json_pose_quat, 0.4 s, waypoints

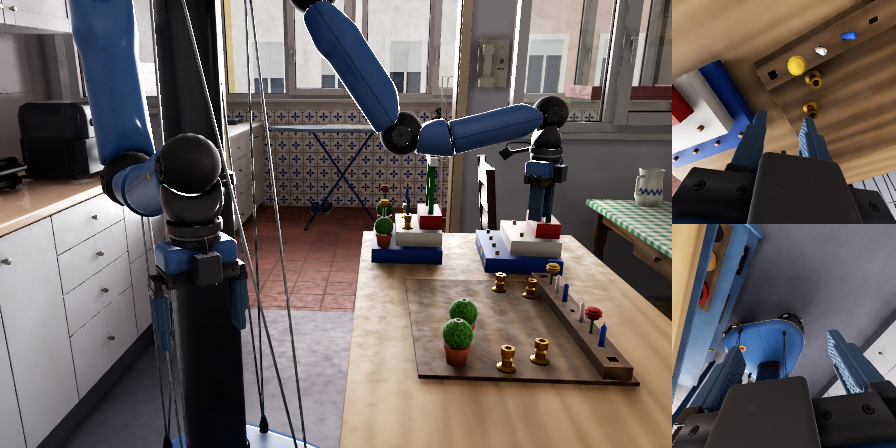R 480 -216 166, 0 0 -100, 0 -100 0, 94. L 414 605 188, 0 0 -100, 23 -97 0, 38. Base. Camera 1123 -431 495, -80 54 -27, 56 83 0
{"right": {"position": [0.480, -0.216, 0.166], "rotation": [0.000, 1.000, 0.000, 0.000], "gripper": 0.094}, "left": {"position": [0.414, 0.605, 0.188], "rotation": [0.000, -0.993, -0.114, 0.000], "gripper": 0.038}, "base": [0.000, 0.000, 0.000]}

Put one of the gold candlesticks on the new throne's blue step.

{"left": {"position": [0.384, 0.528, 0.078], "rotation": [0.000, -0.945, -0.328, -0.001]}}
